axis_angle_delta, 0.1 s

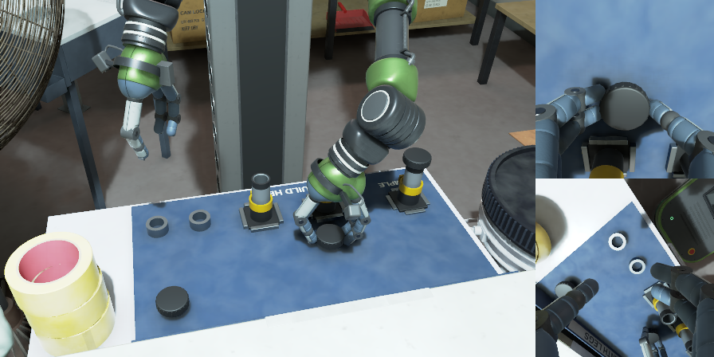R 408 -276 197, 0 0 -100, -84 54 0, 52, tips 0 -35 146, 12 34 147, -12 34 147. L 518 -9 36, 0 0 -100, -9 -100 0, 42, tips 0 31 146, 12 -27 147, -12 -29 147. Base. Camera 1112 -255 663, -76 17 -63, 22 98 0

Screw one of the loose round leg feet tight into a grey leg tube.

right position: 0.0 0.0 0.0; gripper: 5.2; thumb: 0.0 0.0 0.0; index: 0.0 0.0 0.0; middle: 0.0 0.0 0.0
left position: 0.0 0.0 0.0; gripper: 2.5; thumb: 0.0 -1.2 -0.3; index: 0.0 0.6 -0.2; middle: 0.0 0.7 -0.2
base: 0.0 0.0 0.0
